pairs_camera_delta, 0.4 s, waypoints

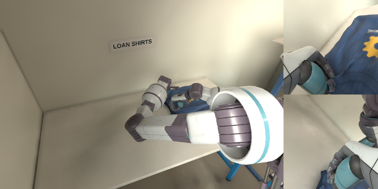R 259 116 1313, 0 79 61, -75 -40 52, 0, tips 24 58 145, 29 71 151, 6 76 151. L 206 21 1435, 1 79 61, -19 60 -77, 3, tips 23 -52 148, 30 -73 151, 6 -78 152. Base. Camera 959, -1 -79 -62

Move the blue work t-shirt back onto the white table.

R: position x=+0 y=+2 z=+4 rotation rx=-0.1 ry=+0.1 rz=-0.1 thumb thumb_x=-2 thumb_y=-8 thumb_z=+6 index index_x=+0 index_y=+1 index_z=+2 middle middle_x=+0 middle_y=-2 middle_z=+2 | L: position x=+0 y=+3 z=+0 rotation rx=-0.1 ry=+0.0 rz=+0.0 grip=-1 thumb thumb_x=-1 thumb_y=+3 thumb_z=+3 index index_x=+0 index_y=+1 index_z=+2 middle middle_x=+0 middle_y=+3 middle_z=+1 | base forward=+0 left=+0 turn_left=+0.0
